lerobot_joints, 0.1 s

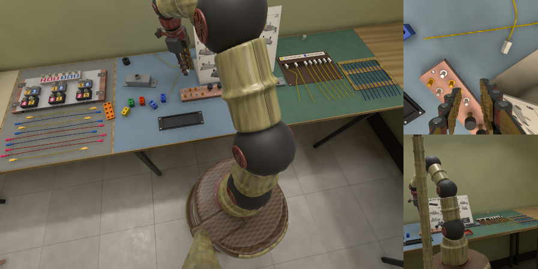R joints 3 12 27 80 -10 66 141, 607 -73 121, -10 -15 -98, 65 -76 5, 28. Torso joints 29. Base. Camera 30 163 736, 37 -20 -91, -47 -88 0
{"j1.pos": 3.1, "j2.pos": 12.4, "j3.pos": 27.0, "j4.pos": 80.0, "j5.pos": -9.6, "j6.pos": 66.3, "j7.pos": 141.0, "grip.pos": 21, "t1.pos": 29.1, "forward.pos": 0.0, "left.pos": 0.0, "turn_left.pos": 0.0}

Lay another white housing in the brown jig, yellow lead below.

{"j1.pos": 3.0, "j2.pos": 20.2, "j3.pos": 24.1, "j4.pos": 71.6, "j5.pos": -8.2, "j6.pos": 71.2, "j7.pos": 149.9, "grip.pos": 21, "t1.pos": 29.1, "forward.pos": 0.0, "left.pos": 0.3, "turn_left.pos": 0.0}
